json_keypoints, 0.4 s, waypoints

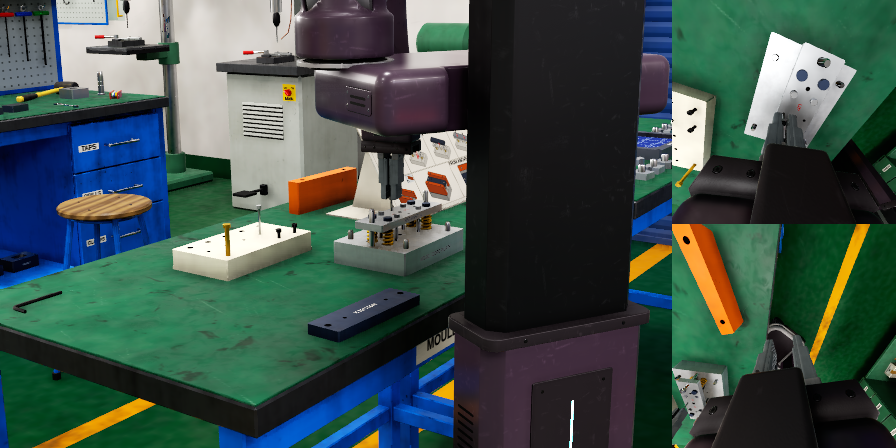R 329 -453 179, 1 0 -100, -63 -78 -1, 26. L 388 -44 117, 0 -1 -100, -76 -65 0, 8. Base. Camera -1123 713 487, 89 -38 -25, -40 -92 -2
{"right": {"points": [328.2, -453.1, 299.0, 343.4, -434.9, 179.2, 314.6, -470.5, 178.9]}, "left": {"points": [387.6, -42.8, 237.0, 377.3, -52.6, 117.0, 398.4, -34.7, 116.9]}, "base": [0.0, 0.0, 0.000]}

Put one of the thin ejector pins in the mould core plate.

{"right": {"points": [328.7, -453.3, 298.7, 343.9, -435.1, 178.9, 315.1, -470.7, 178.6]}, "left": {"points": [388.3, -42.2, 215.3, 381.2, -49.7, 95.3, 396.5, -36.8, 95.3]}}
